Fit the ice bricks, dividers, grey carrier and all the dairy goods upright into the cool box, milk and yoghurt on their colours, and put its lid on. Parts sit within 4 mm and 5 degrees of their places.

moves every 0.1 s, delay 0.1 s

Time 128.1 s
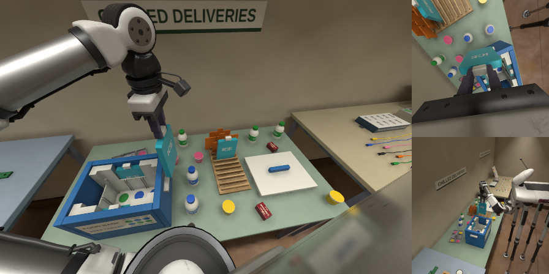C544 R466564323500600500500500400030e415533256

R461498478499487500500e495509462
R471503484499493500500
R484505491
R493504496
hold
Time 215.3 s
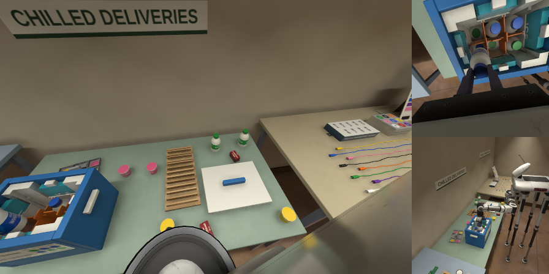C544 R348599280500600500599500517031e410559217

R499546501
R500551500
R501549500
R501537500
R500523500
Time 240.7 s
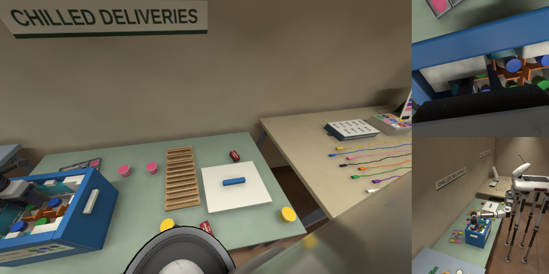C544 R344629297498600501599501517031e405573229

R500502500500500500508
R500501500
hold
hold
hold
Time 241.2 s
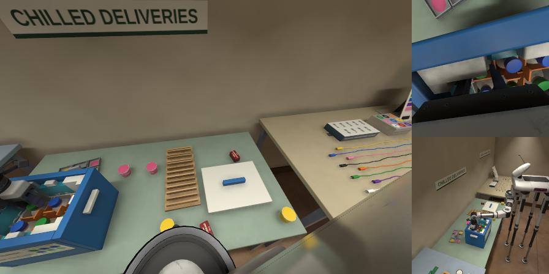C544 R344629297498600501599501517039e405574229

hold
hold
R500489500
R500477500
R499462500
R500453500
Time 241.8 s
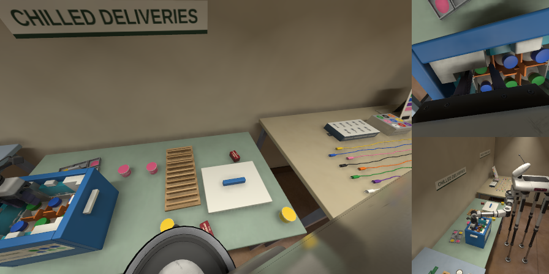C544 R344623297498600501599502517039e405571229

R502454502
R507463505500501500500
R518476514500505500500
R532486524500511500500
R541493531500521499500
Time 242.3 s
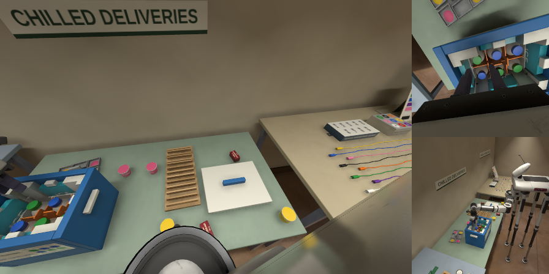C544 R350604302498600501599502512039e406561231

R545498533500530499500
R545501533500535499500
R544502532499537499500
R543501532499537499500e497506516
R543501532500537499500
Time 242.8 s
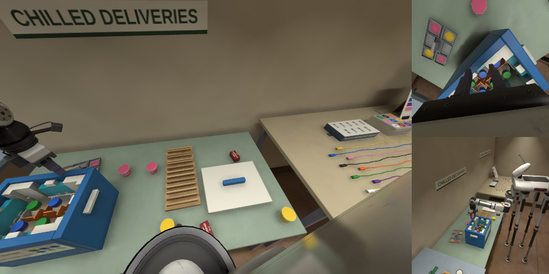C544 R373603319499600501589501455039e405560234

R543501532500537499500
R543501531499535499500
R544502532499530499500
R542502531500523500500
R532501524500513500500
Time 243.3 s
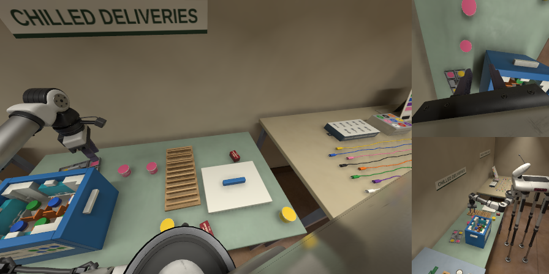C544 R396603336500600500547500412039e404562245

R521500515
R510500507500501499500
hold
hold
hold
hold
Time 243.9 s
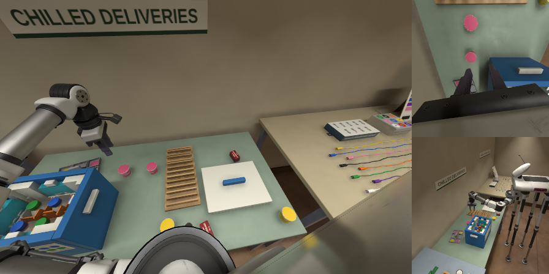C544 R404603341500600500540500408039e404562252

B500502500
B501506500
B501513500
B501520500
B502526499
B503531499
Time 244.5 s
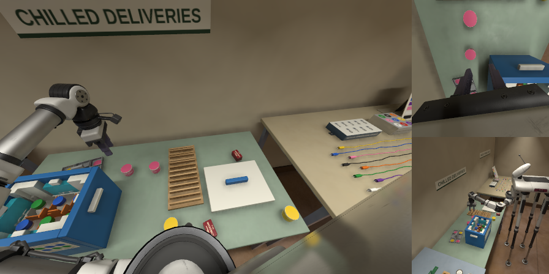C544 R404603341500600500540500408039e404562252

B503535499
B503538500
B503540500
B503542499
B503542499
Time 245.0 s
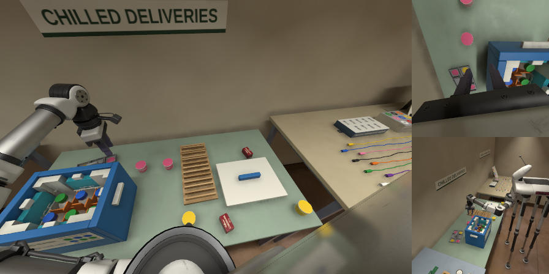C544 R404603341500600500540500408039e404562252

B503540499
B503537500
B503533500
B503529499
B502524499
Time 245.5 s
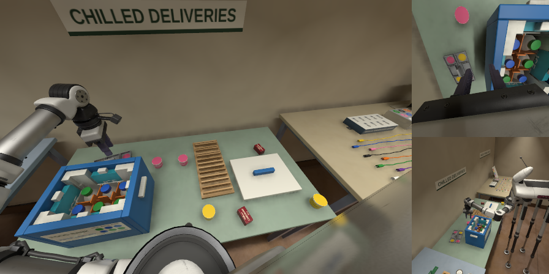C544 R404603341500600500540500408039e404562252

B501518500
B501511500
hold
hold
hold
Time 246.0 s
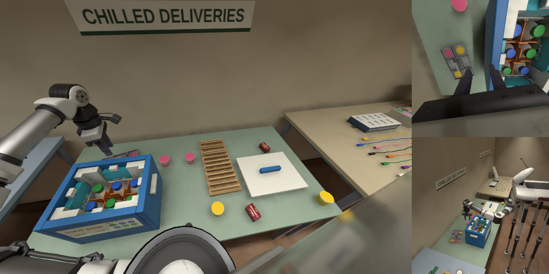C544 R404603341500600500540500408039e405562252

hold
hold
hold
hold
R494502506500500500494
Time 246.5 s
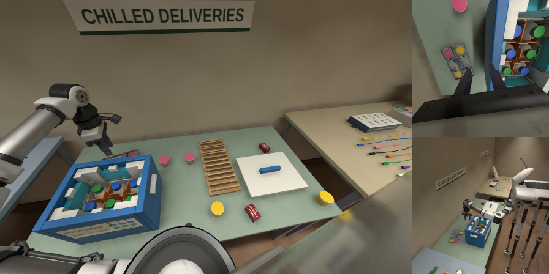C544 R404603341500600500540500408039e404562252

R486506514
R478518522
R473529527
R471541528
R473549527
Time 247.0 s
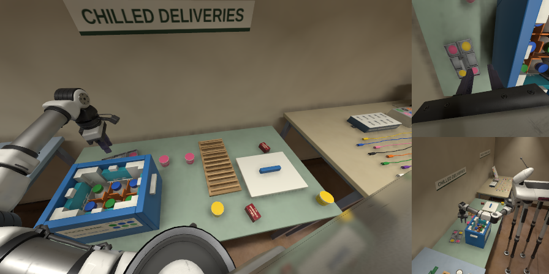C544 R394612351501600500540499408033e405565261

R474553526
R475553525
R477550522
R481545519
R488532513
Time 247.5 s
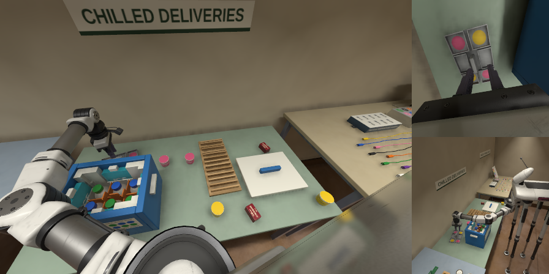C544 R381639364501600500540499408033e408578276

R493520507
R497510502
R499505501
hold
hold
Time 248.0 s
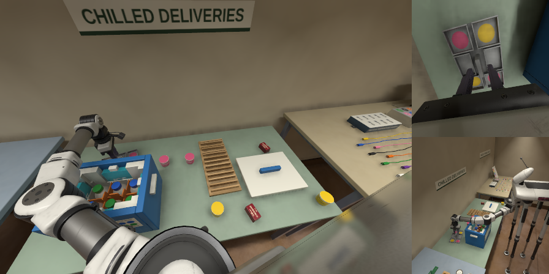C544 R378647367500600500540500408033e410583282

hold
R498507500
R497514501500499501500
R498517502
R500514501500500500474
R500509500
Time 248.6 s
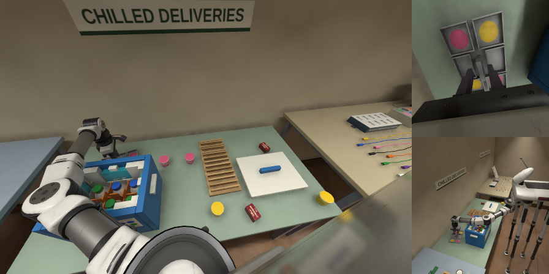C544 R377653367500600500541500409033e411585283

hold
R500501500
hold
hold
hold
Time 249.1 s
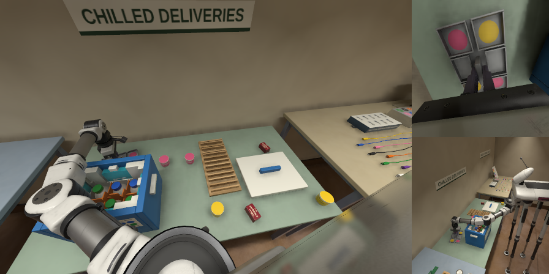C544 R377654367500600500541500409012e411586283

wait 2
R500491500
R501479499
R502463497
R503450494
R504442491
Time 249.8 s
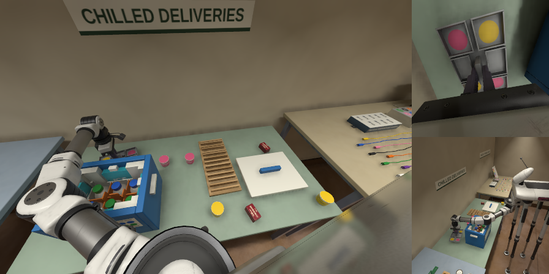C544 R378646366500600500541500409012e410582282

R505438489
R507437489
R507437489
R508441486500501500500
R510446481500502500500
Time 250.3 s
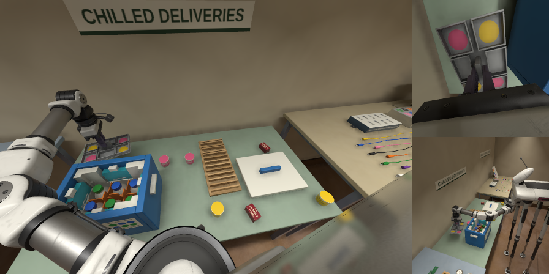C544 R381614361500600500540500408012e408566275

R516459473500504500500e495485473
R520471464500505500500e495482459
R525485454500507500500e496480446
R530493447500508499500
R532497444500509499500
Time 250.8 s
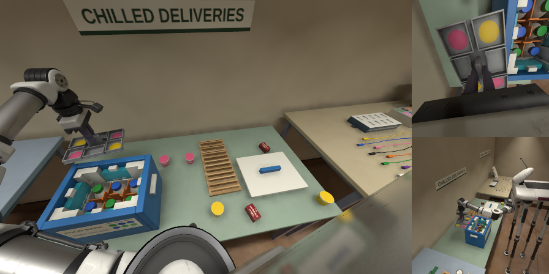C544 R390595345498600501533501406012e406554257

R532498445500509499500
R531499446500507500500
R530502448500506499500
R524507458500504499500
R518513470
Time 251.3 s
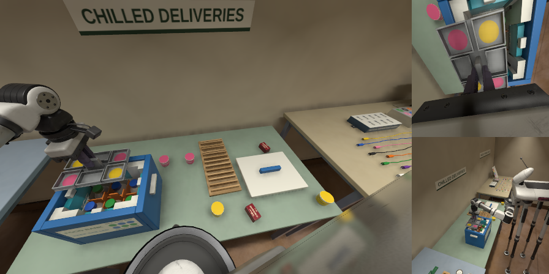C544 R407594316498600501519502402012e408554226

R510516485
R503515495
R500509499
R500504500
hold
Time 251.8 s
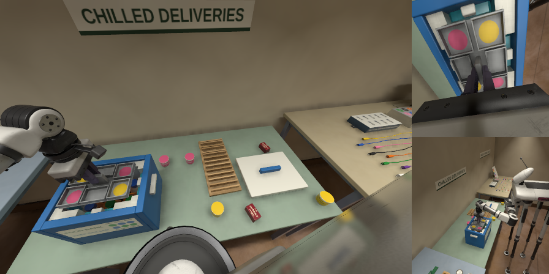C544 R412601308499600501518501402012e410558218

hold
R500500500
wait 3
R501501500
R502503499499501500500
R502504498
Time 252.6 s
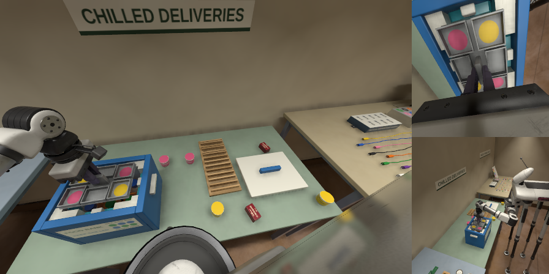C544 R412601308499600501518501402012e410558218

R501504499
R500504500
R500505500
R500505500
hold
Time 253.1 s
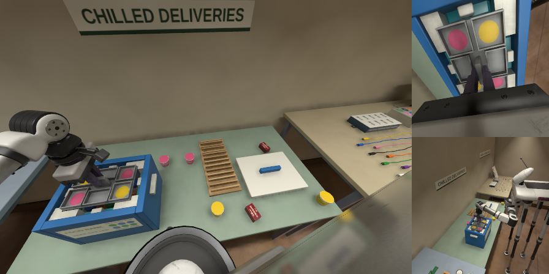C544 R412604307499600500517500401012e410559218

hold
R500500500
R500506500
R500514500
R500522500
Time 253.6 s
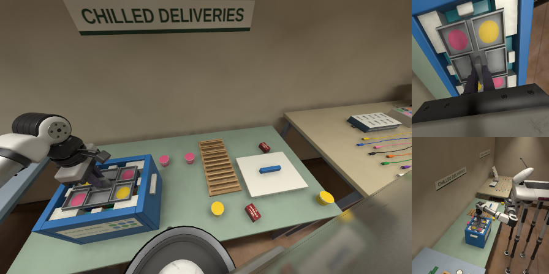C544 R412606307499600500517500401012e409560218

R500526500
R500522500
R500514499
R500506500
R501503500500500500513
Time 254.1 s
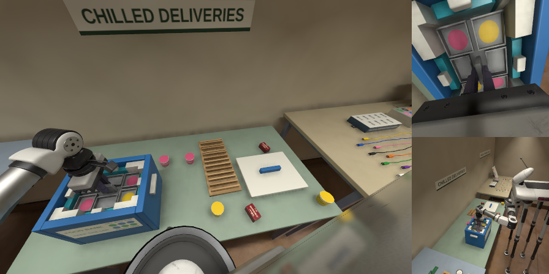C544 R412617307499600500517500401012e409566217

hold
R500500500
hold
hold
hold
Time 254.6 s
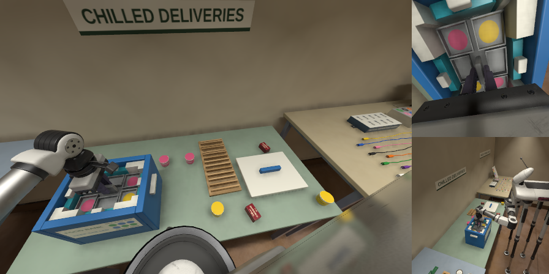C544 R412617307499600500517501401024e409566217

hold
hold
R500490500
R500479500500499500540
R501471501500499500540
R504470503500500500540
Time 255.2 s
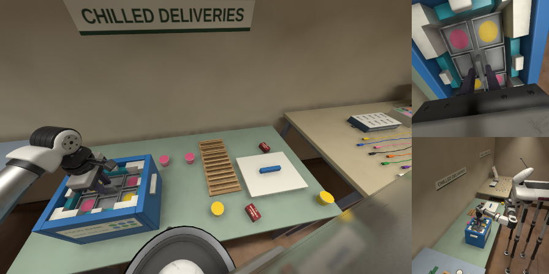C544 R412613307499600500518500402025e409564217

R515475511500500500540
R527484520500500500540
R541493527500499500534
R551499530
R557502530500498500500
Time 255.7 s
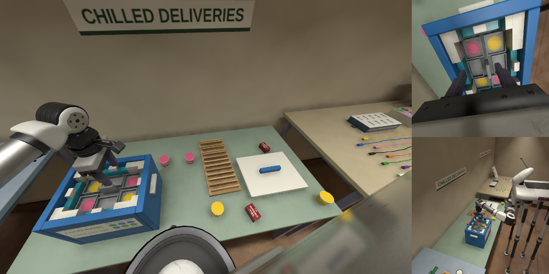C544 R423602315499600500518500402065e408556226

R559504527500496500500
R561507522500496500500
R561512518500496499500
R561517514501496499500
R561521510501495499500
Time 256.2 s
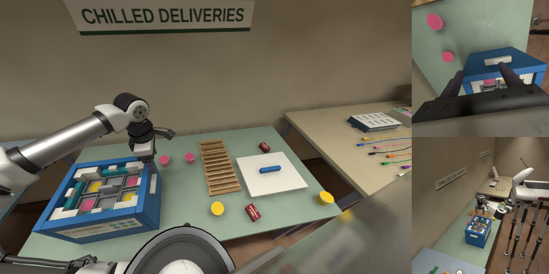C544 R454606328499600499524500403080e407550252

R560524506500495500500
R560525503500496500500
R560525499501496499500
R560525496501496499500
R559525492500496499500e523517556
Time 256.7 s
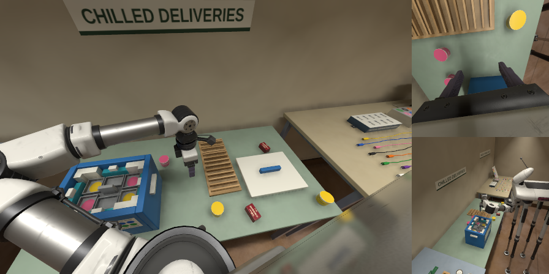C544 R487618331499600500532500405080e414547279

R559525488500496499500e527521556
R558526485501495499500e534515553
R557525481501495500500
R555525477500496500500
R554525475500497499500
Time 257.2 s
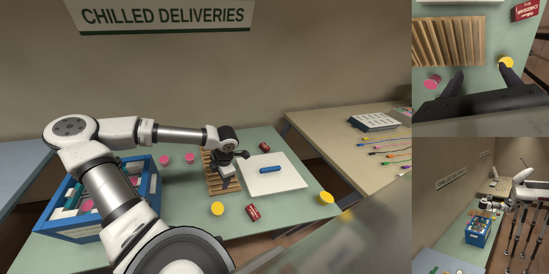C544 R518632324499600500540500408080e431554308

R552525471501497499500
R550525468
R544525468500498500500
R536523471
R523518480
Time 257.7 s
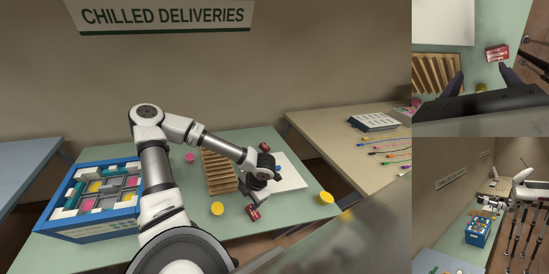C544 R544645308499600500544500410080e461561330

R512513488
R505508495500500499500
R502504498
hold
hold
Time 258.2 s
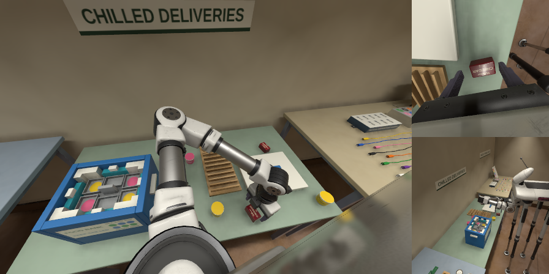C544 R552652302500600500544500410080e471566334

hold
R498506497
R497512494500501500500
R497515494
R498513497501501500477
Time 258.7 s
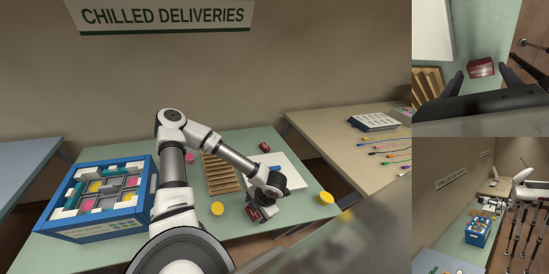C544 R551655300500600500544500410080e471567334

R499508499
R500503500500500500500
R500501501
hold
hold
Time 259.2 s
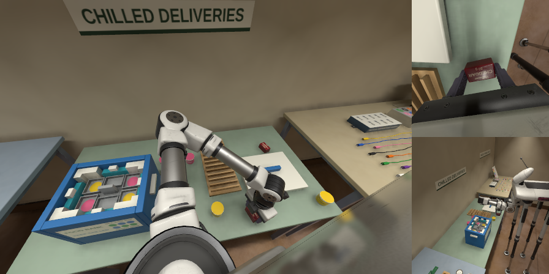C544 R550658300500600500543500410060e472569335

hold
R500500500500500500496
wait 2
R499492501
R497482503
R488472512500499500500
R478468522500498500500
R467467530500496500500
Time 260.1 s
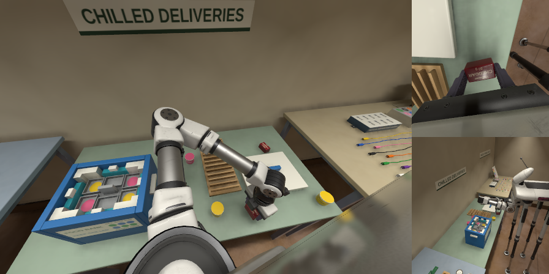C544 R548651302500600500544500410060e468564333

R459468533500494500500
R454470533499491500500e442484463
R451471530500488500500e445486458
R449471526500485500500e451485454
R448470522500483501500e456485452
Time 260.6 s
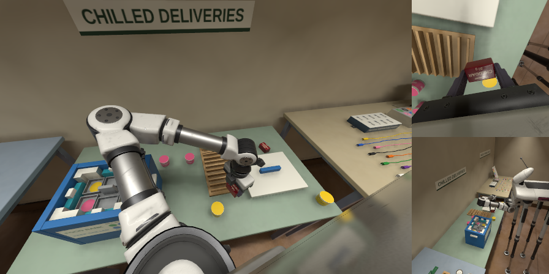C544 R527635319501600500556500417060e438554315

R447470519500482501500
R445471516500482500500
R444471512500482500500
R444471508500481501500e473494446
R444471504500481501500e474510450
